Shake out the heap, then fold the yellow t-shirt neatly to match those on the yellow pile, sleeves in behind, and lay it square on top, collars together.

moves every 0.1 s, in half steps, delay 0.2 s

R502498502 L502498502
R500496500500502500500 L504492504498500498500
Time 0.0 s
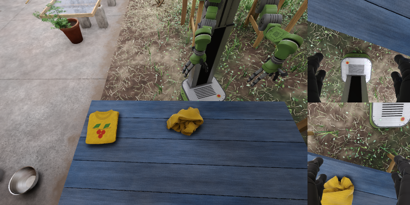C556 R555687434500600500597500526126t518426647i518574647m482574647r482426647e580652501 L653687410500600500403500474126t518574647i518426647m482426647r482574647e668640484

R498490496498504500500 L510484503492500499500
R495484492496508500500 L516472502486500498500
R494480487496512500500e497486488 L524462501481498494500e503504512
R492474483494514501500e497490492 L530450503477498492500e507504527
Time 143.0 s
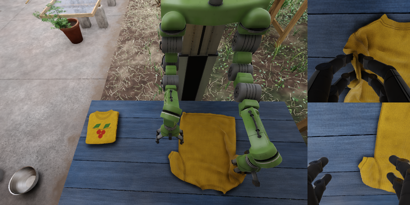C556 R507704325500600491600500494112t518436647i518564647m482564647r482437647e512674400 L590706287506600499401507510000t519503647i518487647m482493648r482509647e600655363

L475500507500516498500
L481500506500512498500
L487500506498508498500
L492498503498506498500
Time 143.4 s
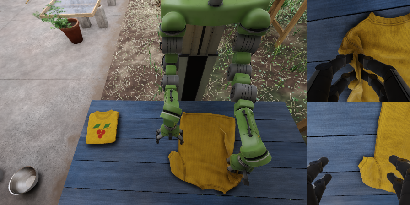C556 R507704325500600491600500494112t518436647i518564647m482564647r482437647e512674400 L584707288509600498403509522000t519503647i518487647m482493647r482509647e596656364

hold
hold
hold
L500498504
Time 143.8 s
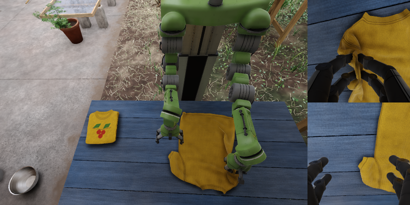C556 R507704325500600491600500494112t518436647i518564647m482564647r482437647e512674400 L582707288510599497404510525000t519503647i518487647m482493647r482509647e595656364

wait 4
L498502502500502500500
L492504503500504498500
L487506506500506498500
L483508506498510498500
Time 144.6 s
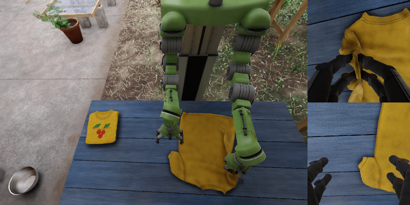C556 R507704325500600491600500494112t518436647i518564647m482564647r482437647e512674400 L582707288510599497404511526000t519503647i518487647m482493647r482509647e595656364

L480512504498512496500
L478512504497512494500
L474514505497512494500
L474516505498512496500
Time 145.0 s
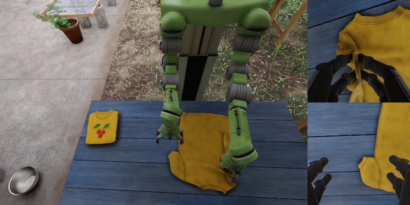C556 R507704325500600491600500494112t518436647i518564647m482564647r482437647e512674400 L577710288513599495407514533000t519503647i518487647m482493647r482509647e592659365

L477516507498512496500
L479516506498512496500
L480518504498512496500
L481520506500512496500
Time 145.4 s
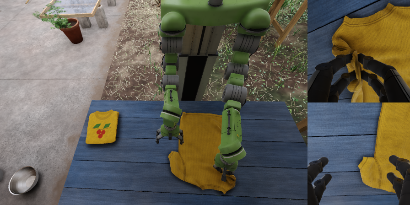C556 R507704325500600491600500494112t518436647i518564647m482564647r482437647e512674400 L572714289516598492411518542000t519503647i518487647m482493647r482509647e588661366

L481520506498510496500
L482520504498510496500
L482520504498510498500
L483520506498510498500
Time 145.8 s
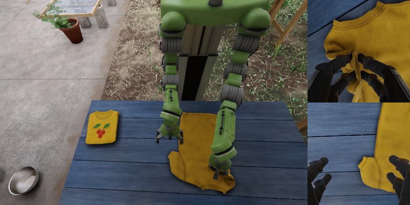C556 R507704325500600491600500494112t518436647i518564647m482564647r482437647e512674400 L567719290518598490415521549000t519503647i518487647m482493647r482509647e586664367

L485524506498510498500
L488522503498510498500
L490522505498508498500
L492518505498506498500
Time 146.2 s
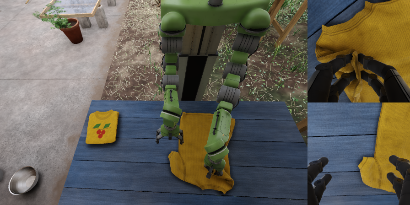C556 R507704325500600491600500494112t518436647i518564647m482564647r482437647e512674400 L564724290519597487419523555000t519503647i518487647m482493647r482509647e584667369

L494514503500504500500
L496508502500504500500
L500504502
hold
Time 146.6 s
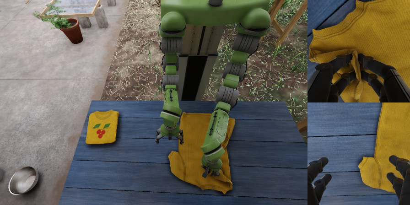C556 R507704325500600491600500494112t518436647i518564647m482564647r482437647e512674400 L562727290519597486422524558000t519503647i518487647m482493647r482509647e583668369

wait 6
Lr500462474
L500498504t500482488i500530482m500528481r500472482
L496498502500500502500t500508498i500504495m500500495r500499496
L496498502t500528500i500480499m500474499r500524499
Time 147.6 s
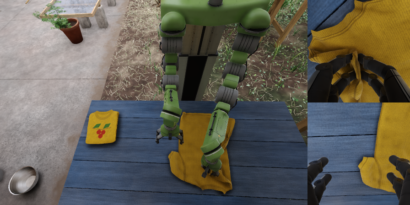C556 R507704325500600491600500494112t518436647i518564647m482564647r482437647e512674400 L562728290519597486422524558000t519503647i518487647m482493647r482509647e583669369

L496498502t500534500i500473500m500468500r500530500
L496498504t500530501i500471502m500468501r500531501
L498498504502500502500t500513499i500485500m500484500r500515500
L498498504t500503500i500495500m500495500r500505500
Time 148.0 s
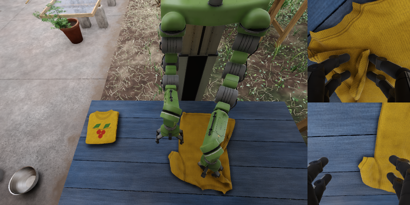C556 R507704325500600491600500494112t518436647i518564647m482564647r482437647e512674400 L560727290518597486422523558052t519535647i518467647m482467647r482533646e582668369

L496498502m500501500
L496498502500500502500t500498500i500505500m500505500r500496500
L496498502t500494499i500511499m500510499r500490499
L496498502
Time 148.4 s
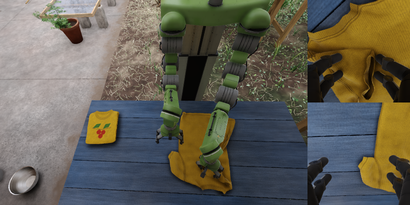C556 R507704325500600491600500494112t518436647i518564647m482564647r482437647e512674400 L559728290517598487421522558060t519538646i518462647m482462646r482538646e582667368

L496498502500500502500t500495500
L498498504t500497500m500503500r500497500
Lt500503501i500494501m500495501r500506501
Lt500506501i500490501m500491501r500509501
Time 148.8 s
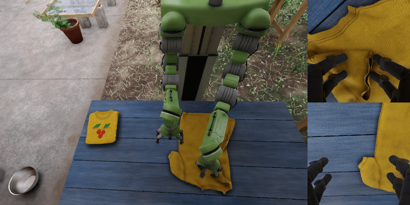C556 R507704325500600491600500494112t518436647i518564647m482564647r482437647e512674400 L558728290516598487421521558044t519532646i518472646m482471646r482529645e582667368

Li500491501m500492501r500508501
hold
hold
L498496504
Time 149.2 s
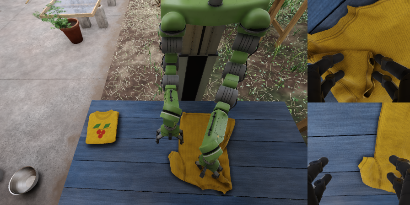C556 R507704325500600491600500494112t518436647i518564647m482564647r482437647e512674400 L558728290516598488421521558058t519537647i518463647m482463647r482537646e582667368

L494494505502498502500
L489492507502498504500
L485492510502498504500
L483490510503498506500
L481486510503496506500
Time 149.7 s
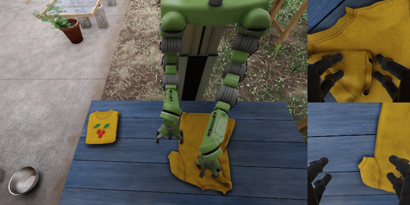C556 R507704325500600491600500494112t518436647i518564647m482564647r482437647e512674400 L556727291515598489420519558059t519537647i518463647m482463647r482537647e581665368

L483484512505496506500
L489480511505496506500
L495476509503496506500
Re500498496 L499474508503494506500e502494498
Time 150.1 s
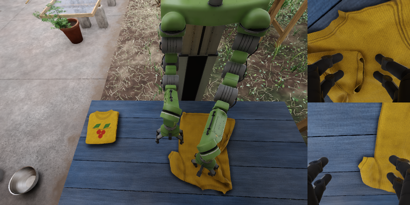C556 R507704325500600491600500494112t518436647i518564647m482564647r482437647e512674400 L552724293511599492418514556059t519537647i518463647m482463647r482537647e580662368

L501472510502494504500
L501472510502496504500
L501474508502496504500
L501478508502496504500
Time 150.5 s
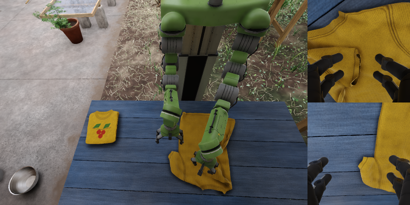C556 R507704325500600491600500494112t518436647i518564647m482564647r482437647e512674400 L551718295508600494416510553059t519537647i518463647m482463647r482537647e580661368

L501484506502496502500
L501490506502498502500
L500492504
hold
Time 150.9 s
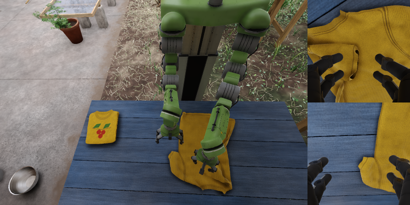C556 R507704325500600491600500494112t518436647i518564647m482564647r482437647e512674400 L551714296506600496414507551059t519537647i518463647m482463647r482537647e581658368

hold
hold
L509494505498498502500t500505500i500494500m500494500r500506500
L515488508496496504500t500511500i500489500m500489500r500511500
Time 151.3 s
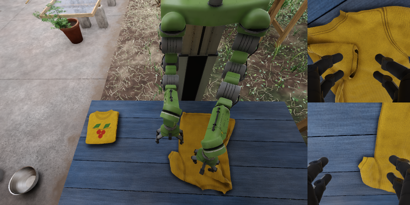C556 R507704325500600491600500494112t518436647i518564647m482564647r482437647e512674401 L551714296506600496414507551059t519537647i518463647m482463647r482537647e581658368

L523480512492494505500t500516500i500484500m500484500r500516500
L530472515490494505500t500518500i500482500m500482500r500518500
L534468520489492507500t500514500i500486500m500485500r500514500
L538464520487490509500
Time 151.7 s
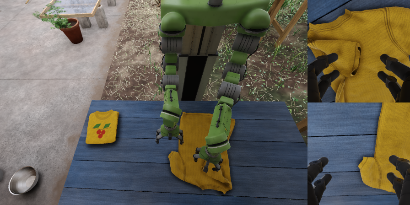C556 R507704325500600491600500494112t518436647i518564647m482564647r482437647e512674401 L555710298502600491412506547089t519553647i518448647m482448647r482552647e585662372

L540464520487490509500
L540464520487490509500
L538464520489490509500r500501500
L538462520489490509500
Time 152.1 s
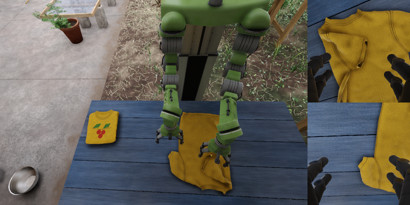C556 R507704325500600491600500494112t518436647i518564647m482564647r482437647e512674400 L563702301496598481408504540105t519561647i518440647m482439647r482560647e592667381

L540462520487490509500
L541464522487490507500
L539464522487490507500
L537466522487488506500
